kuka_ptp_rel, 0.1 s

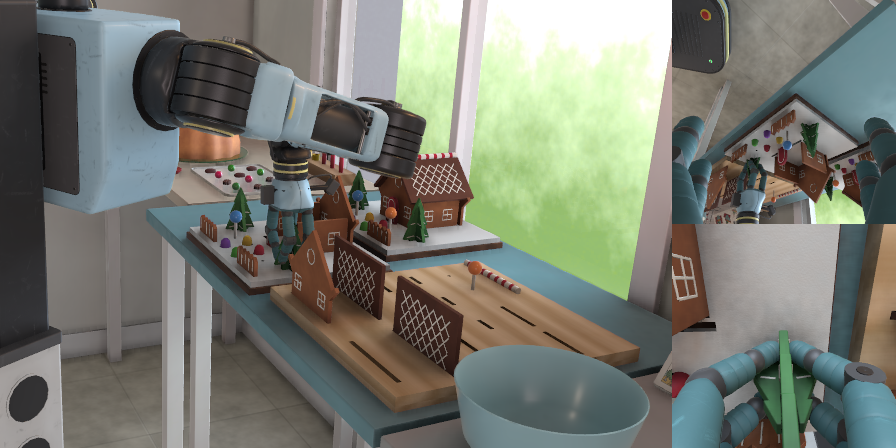R joints 72 27 -87 92 -107 88 6, 461 -81 870, -2 -6 -100, -50 -87 6, 2, tips 19 -9 131, 19 9 131, -19 9 131, -19 -9 130. L joints 112 79 -109 99 -63 78 31, 468 328 1044, 10 -43 -90, 98 22 1, 112, tips 19 66 131, 19 -66 131, -19 -66 131, -19 66 131. Torso joints 719. Base. Camera -704 -878 1352, 82 50 -29, 53 -84 6

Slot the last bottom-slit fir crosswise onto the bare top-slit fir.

R: PTP_REL {A1 -0.15, A2 -0.10, A3 -0.10, A4 -0.20, A5 -0.14, A6 -0.19, A7 -0.06}
R: GRIP(0.0)
